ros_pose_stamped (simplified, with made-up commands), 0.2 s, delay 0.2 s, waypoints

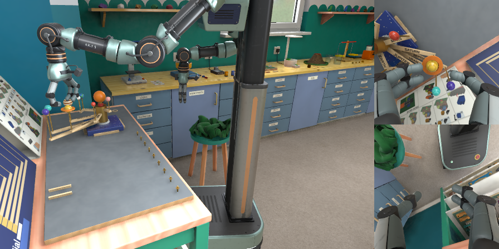R 174 -255 46, 0 -3 -100, 13 99 -3, 60, tips 0 -39 146, 12 38 146, -12 38 146. L 615 232 179, 1 0 -100, 28 96 0, 47, tips 0 32 130, 12 -32 131, -12 -31 131. Base. Camera 231 1138 477, -5 -92 -39, -100 5 1
right_pose: {position: {x: 0.1743, y: -0.2550, z: 0.0462}, orientation: {x: 0.064, y: 0.998, z: -0.017, w: 0.002}}
right_gripper: {position: 0.0595}
right_thumb: {thumb_x: 0.0000, thumb_y: -0.0389, thumb_z: 0.1455}
right_index: {index_x: 0.0115, index_y: 0.0377, index_z: 0.1464}
right_middle: {middle_x: -0.0115, middle_y: 0.0377, middle_z: 0.1464}
left_pose: {position: {x: 0.6151, y: 0.2317, z: 0.1786}, orientation: {x: 0.142, y: 0.990, z: 0.001, w: 0.002}}
left_gripper: {position: 0.0466}
left_thumb: {thumb_x: 0.0000, thumb_y: 0.0323, thumb_z: 0.1298}
left_index: {index_x: 0.0115, index_y: -0.0317, index_z: 0.1309}
left_middle: {middle_x: -0.0115, middle_y: -0.0311, middle_z: 0.1306}
base: {forward: 0.0000, left: 0.0000, turn_left: 0.000}

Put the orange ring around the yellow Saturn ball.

right_pose: {position: {x: 0.1741, y: -0.2544, z: 0.0459}, orientation: {x: 0.064, y: 0.998, z: -0.020, w: 0.001}}
right_gripper: {position: 0.0598}
right_thumb: {thumb_x: 0.0000, thumb_y: -0.0387, thumb_z: 0.1456}
right_index: {index_x: 0.0115, index_y: 0.0383, index_z: 0.1465}
right_middle: {middle_x: -0.0115, middle_y: 0.0383, middle_z: 0.1465}
left_pose: {position: {x: 0.6151, y: 0.2499, z: 0.1909}, orientation: {x: 0.146, y: 0.989, z: 0.001, w: 0.001}}
left_gripper: {position: 0.0597}
left_thumb: {thumb_x: 0.0000, thumb_y: 0.0388, thumb_z: 0.1383}
left_index: {index_x: 0.0115, index_y: -0.0402, index_z: 0.1429}
left_middle: {middle_x: -0.0115, middle_y: -0.0401, middle_z: 0.1426}
base: {forward: 0.0003, left: 0.0000, turn_left: 0.000}
